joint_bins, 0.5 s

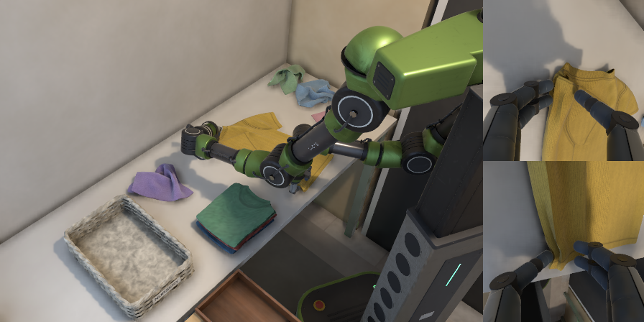R joints -61 20 77 14 -91 112, 345 200 854, 28 -33 -90, 58 -69 43, 28, tips 0 -23 146, 12 22 147, -12 22 147. L joints 38 24 59 69 -79 79, 624 435 855, 41 -26 -87, 57 -68 47, 28, tips 0 24 145, 12 -22 146, -12 -22 147. Torso joints 682. Base. Camera -593 748 2050, 66 -23 -72, -32 -95 1

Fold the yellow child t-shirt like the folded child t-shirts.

133 127 143 138 119 130 68 128 127 128 128 128 128 128 128 128 126 126 148 117 121 148 66 128 128 128 128 128 128 128 127 128 128 128 128 128
